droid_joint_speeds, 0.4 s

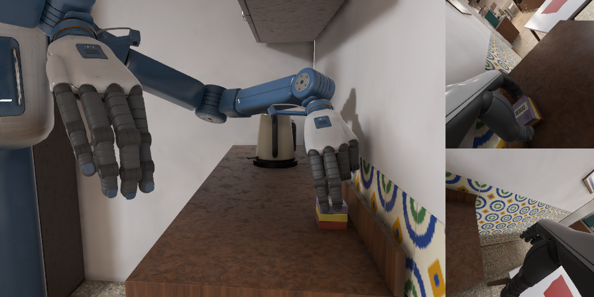R joints 97 13 -98 107 -123 86 -83, 678 128 200, 0 0 -100, 100 0 0, 136, tips 21 -15 175, 30 148 177, 6 149 178, -18 150 173, -40 147 146. L joints 8 65 0 94 84 -65 -47, 672 614 67, 13 12 -98, -71 71 0, 92, tips 21 -10 177, 34 -123 178, 9 -123 178, -14 -59 84, -31 -57 76. Torso joints 456. Camera 1183 -55 310, -79 59 -16, 60 80 -2

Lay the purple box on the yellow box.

[0.00, 0.00, 0.00, 0.00, 0.00, 0.00, 0.00, 0.00, 0.000, 0.000, 0.000, 0.000, 0.000, 0.000, 0.000, 0.000, 0.000, 0.000, 0.000, 0.000, 0.000, 0.000, 0.000, -0.26, 0.16, 0.27, 0.35, 0.06, -0.03, 0.28, 0.20, 0.000, 0.012, 0.000, 0.000, -0.012, 0.000, 0.000, -0.012, 0.000, 0.000, 0.001, 0.012, 0.002, 0.001, 0.009, 0.000]
